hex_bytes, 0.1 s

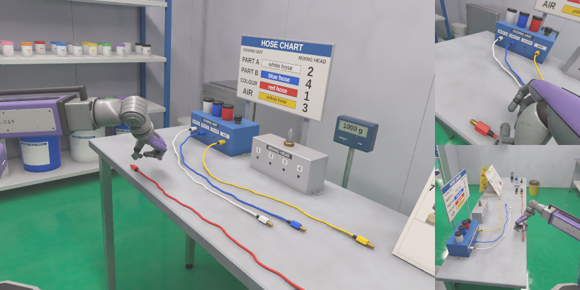R -209 430 1052, -34 92 21, 70 10 70, 7, tips 17 29 104, 18 66 105, 6 36 87, -8 32 78, -18 33 70. Base. Camera 479, 2 33 94, 100 -6 0

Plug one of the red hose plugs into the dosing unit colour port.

7C27C883780F7F67E3EE0800800800800800800800800800800800800800800800800800800
